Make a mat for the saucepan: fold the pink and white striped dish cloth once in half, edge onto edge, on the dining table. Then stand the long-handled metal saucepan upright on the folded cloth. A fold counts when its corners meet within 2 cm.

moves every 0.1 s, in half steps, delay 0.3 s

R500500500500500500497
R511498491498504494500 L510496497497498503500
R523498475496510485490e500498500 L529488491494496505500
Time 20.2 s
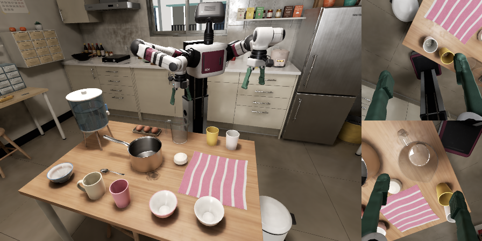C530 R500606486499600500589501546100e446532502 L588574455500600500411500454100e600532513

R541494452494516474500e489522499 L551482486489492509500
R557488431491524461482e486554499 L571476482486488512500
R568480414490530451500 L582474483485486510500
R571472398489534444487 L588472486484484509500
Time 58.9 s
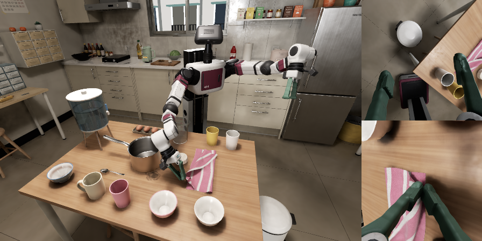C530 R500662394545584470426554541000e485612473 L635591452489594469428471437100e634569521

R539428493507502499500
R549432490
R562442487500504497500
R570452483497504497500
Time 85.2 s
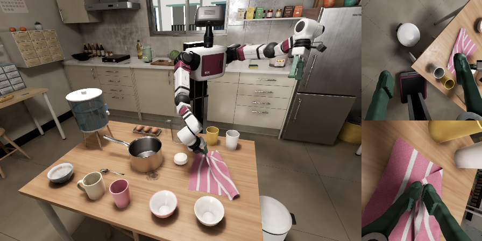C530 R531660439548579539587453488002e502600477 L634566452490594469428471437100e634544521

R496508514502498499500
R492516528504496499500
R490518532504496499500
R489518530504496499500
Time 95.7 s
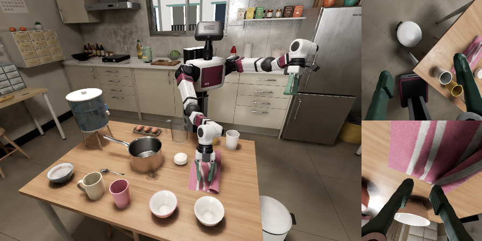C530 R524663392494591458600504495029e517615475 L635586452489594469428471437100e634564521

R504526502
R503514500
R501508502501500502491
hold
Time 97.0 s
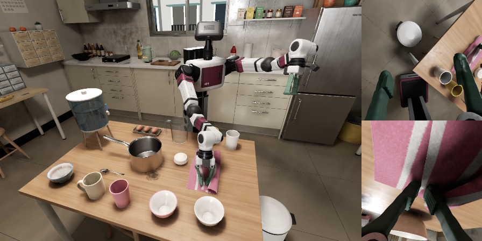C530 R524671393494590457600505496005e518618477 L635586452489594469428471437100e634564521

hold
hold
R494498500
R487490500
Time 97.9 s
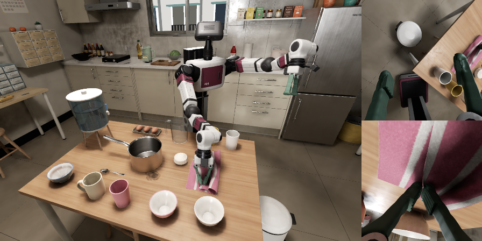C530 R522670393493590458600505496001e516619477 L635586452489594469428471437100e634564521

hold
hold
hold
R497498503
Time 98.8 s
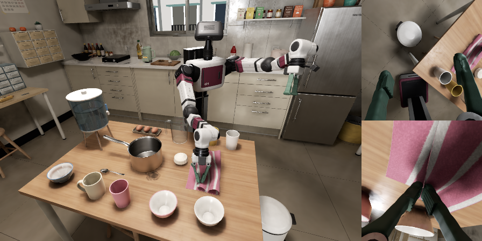C530 R520668394494591458600505496001e513619477 L635586452489594469428471437100e634564521

R473512505507500496500
R474512503506500498500
R476512502504500499500
R486508502
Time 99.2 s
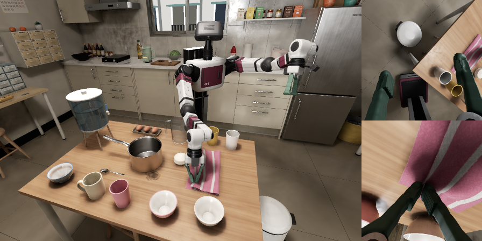C530 R512668395497595468600501496001e509615474 L634586452490594469428471437100e634564521

hold
hold
hold
hold
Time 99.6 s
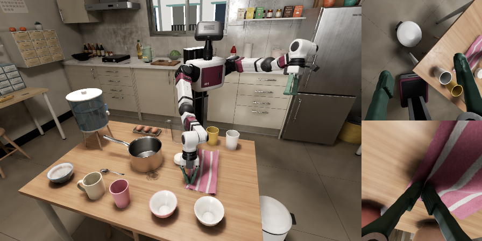C530 R508670395499596471600500496001e507613473 L634586452489594469428471437100e634564521

R497500500
R495500497500500500513
hold
hold
R498500501
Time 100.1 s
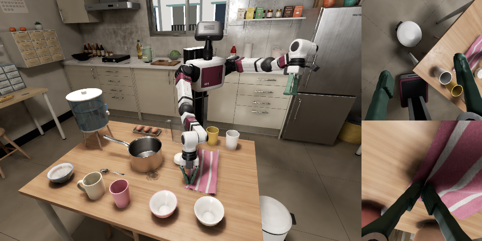C530 R507671395498596471600500496001e507613473 L635586452489594469428471437100e634564521

hold
hold
R500496500
R498484501
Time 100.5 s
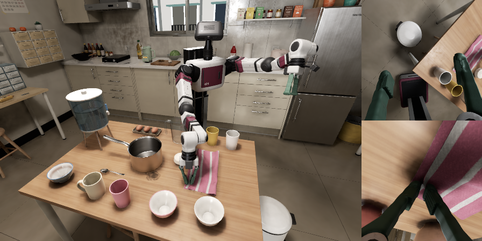C530 R507670395498596471600500496011e507613472 L635586452489594469428471437100e634564521

R496468501
R493456501503494497500
R493450501506488495500
R496450501506486495500
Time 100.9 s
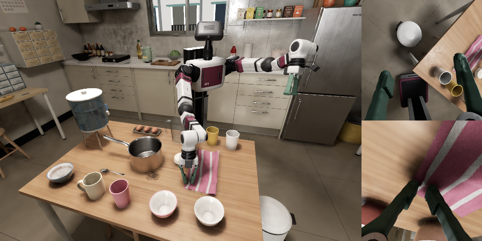C530 R506668395498596471600500496014e507613473 L635586452489594469428471437100e634564521

R497456503507488496500
R498474501506492498500
hold
hold
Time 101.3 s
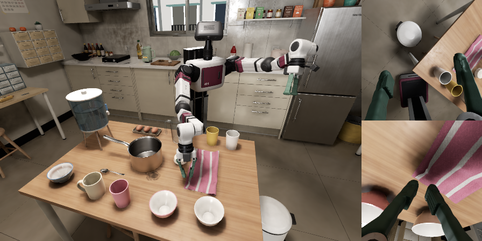C530 R505658395504597474600497504014e502610471 L634586452489594469428471437100e634564521

R500500500
R497498503
R483490504500494500500
R461478507502486499500
R437464509502476496500
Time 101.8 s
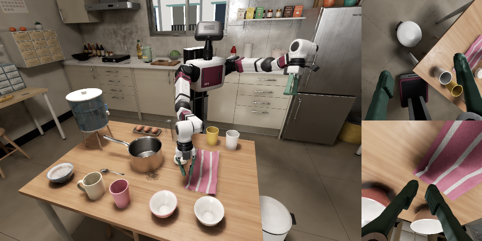C530 R505656395505597476600497506014e502607470 L635586452489594469428471437100e634564521

R418454514500470497504
R407448521500466500500
R404448526498464501511
R402452533497462503500
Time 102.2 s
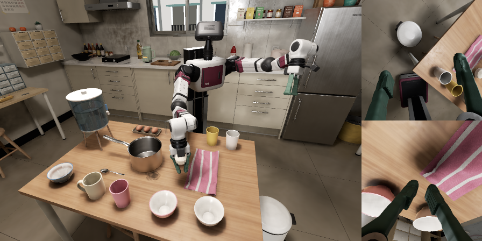C530 R497651396508597477598496517014e495606470 L635586452489594469428471437100e634564521

R403460540497460505511
R402468546498460507500
R402476551500460506509
R402482557501458507500
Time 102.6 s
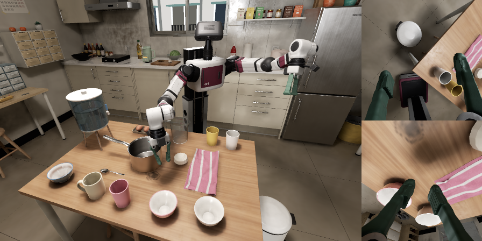C530 R479641401513597479592497539024e476601474 L634586452489594469428471437100e634564521

R404486560499458508506
R409492566501460507500
R413500574504460507500
R418508580504460505500
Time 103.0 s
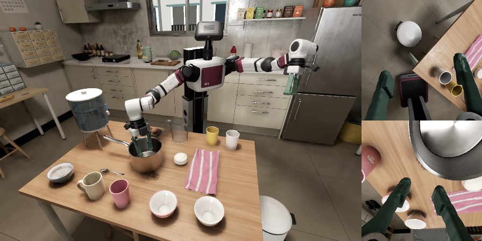C530 R454634413514597482572502569038e459593483 L634586452489594469428471437100e634564521

R425516582507462502500
R434520577507468499500
R443522569506474498500
R460518552504482499500
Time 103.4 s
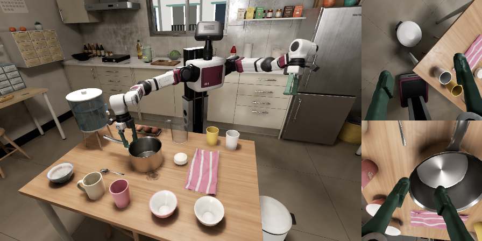C530 R435634429514598487548505588042e446583496 L634586452489594469428471437100e634564521

R477514535502490499500
R490506519
R497502505501498502500
R500500500
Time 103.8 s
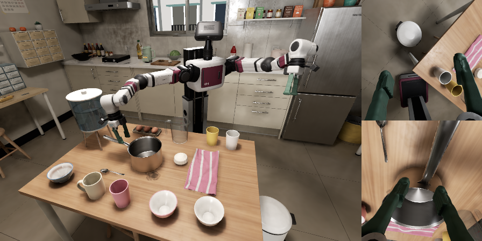C530 R422639444516598494529501596042e441578502 L634586452489594469428471437100e634564521

hold
R500502500
R504518499500502500500
R507534499500504500497
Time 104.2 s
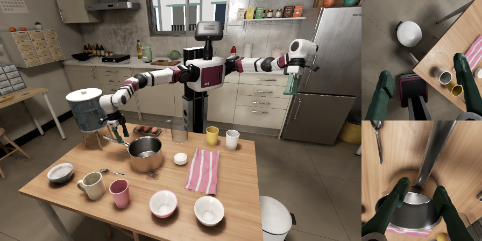C530 R421640446517598495527500596042e441577503 L635586452490594469428471437100e634564521

R509538498
R507534496
R507532499
R506528500
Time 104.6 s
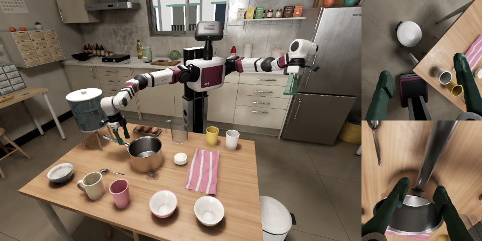C530 R422644446517598495529500596042e441580503 L635586452489594469428471437100e634564521

R504524499
R504522499
R502514499
hold
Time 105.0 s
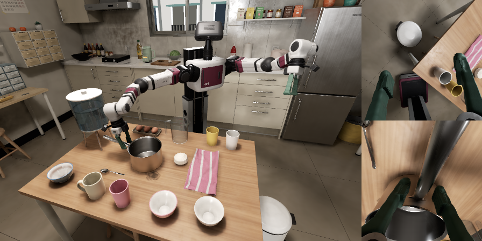C530 R423651445516599495529500596039e441585503 L634586452489594469428471437100e634564521

R500500500
R501500502500500500461
hold
hold
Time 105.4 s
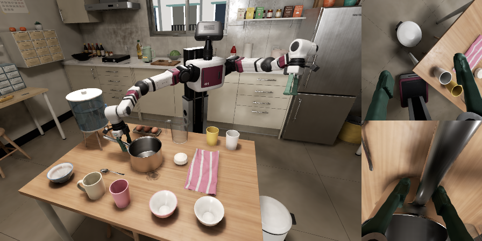C530 R424654445517598495529500596039e441588503 L634586452490594469428471437100e634564521

hold
hold
R500498500
hold
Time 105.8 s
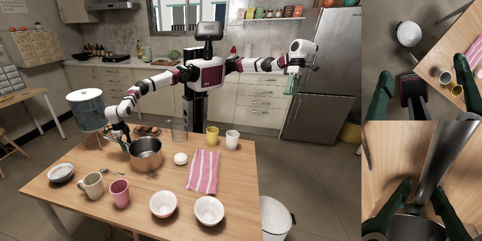C530 R424654445517598495529500596028e441588503 L634586452490594469428471437100e634564521

hold
hold
hold
hold
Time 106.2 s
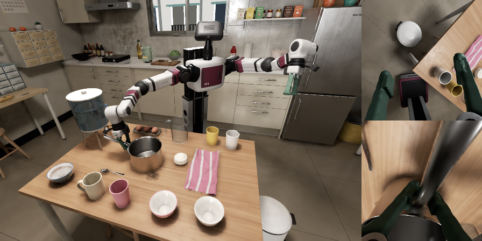C530 R424654445517598495529500596012e441588503 L634586452490594469428471437100e634564521

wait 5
R500496500
hold
hold
R500492500 L501496502
R500480500e500482500 L501482502e500484500
R498462501e500464500 L501466502e500468500
R500450503e498452501 L501454502e499454498
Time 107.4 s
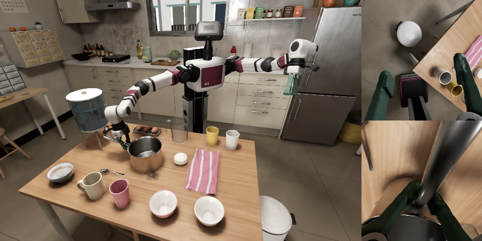C530 R424654445517599495528500596011e441588503 L634586452490594469428471437100e634564521

R501442504e498446501 L503448503e497448500
R500442503e498446501 L501448504e497448500
R501454502e500458500 L501458502e500462500
R501462502e502464499 L501464502e502466499
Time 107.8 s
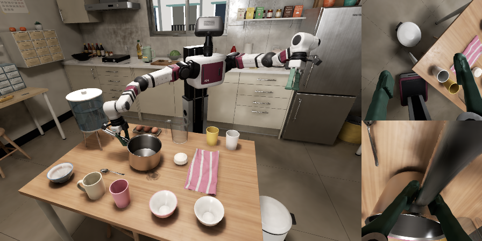C530 R424646445516599495529500596011e441582503 L634578452490594469428471437100e634557521

R501468502e502468499 L500472500e502474499
R501480502 L501484502
hold
hold
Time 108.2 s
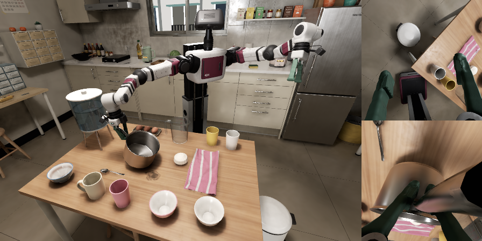C530 R423636445516599495529500596010e441572503 L634568452490594469428471437100e634547521

R500496500499500498500
hold
R501496502
R502496509503506500500 L501500502
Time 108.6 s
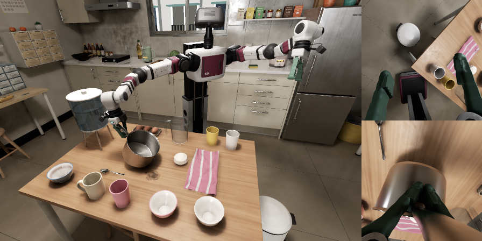C530 R423635445516599495529500596000e441569503 L634567452490594469428471437100e634546521

R501498517505512503500
R501502526507516505500
R501504533508520506500
R501510538512524511500
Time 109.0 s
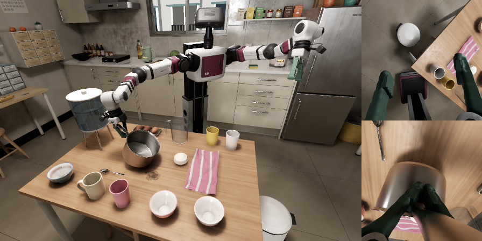C530 R423635446516599495532499595000e441569504 L634568452490594469428471437100e634546521

R501512541514526514500
R504510539515524511500
R504506523
R499496493497496500500
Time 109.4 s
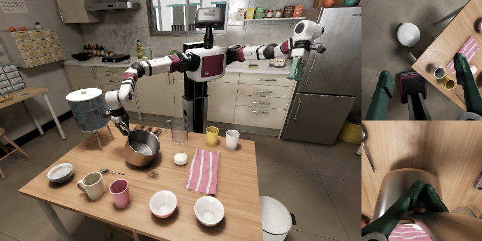C530 R423637453509600501547495588000e438563508 L634567452490594469428471437100e634546521

R500494487
R502496496499498498500
hold
hold
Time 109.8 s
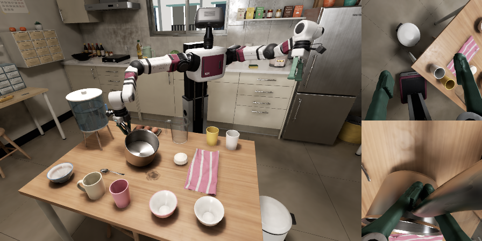C530 R423638456507600503552494585000e438560510 L634568452490594469428471437100e634546521

R502500509503504503500
R503504519507512505500
R505508527511518507500
R506510535513520510500
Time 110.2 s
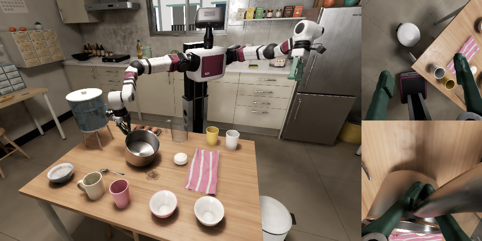C530 R424638456507600503552494585000e438560510 L634567452490594469428471437100e634546521

R506514542515524511500
R510518546517528511500
R512520548519528510500
R510524546518526509500
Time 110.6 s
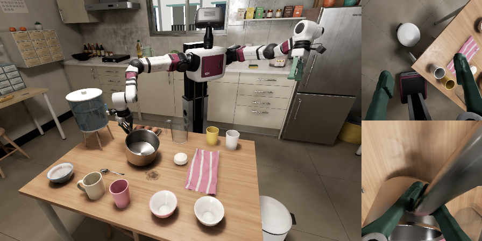C530 R424640461503600510562491578000e437558511 L634567452490594469428471437100e634546521

R509526542515522508500
R507526536514518507500
R505524530511512504500
R502522524508508504500
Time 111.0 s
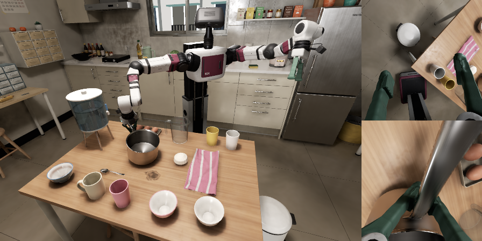C530 R427646473498597524579487559000e436561513 L634567452490594469428471437100e634546521

R500520518505506503500
R499520514503504503500
R496520514503502503500
R496520514
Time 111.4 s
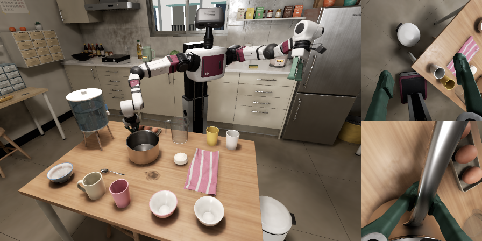C530 R427652479497595531585486551000e435569516 L634567452490594469428471437100e634546521

R496520511
R496518511501500502500
R498510507 L501500502
hold
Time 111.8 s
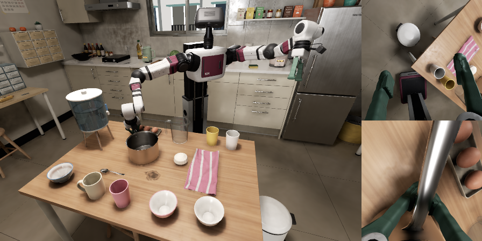C530 R426657482497594533586486549000e436575518 L634568452490594469428471437100e634546521

hold
R500500500
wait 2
R500500500
hold
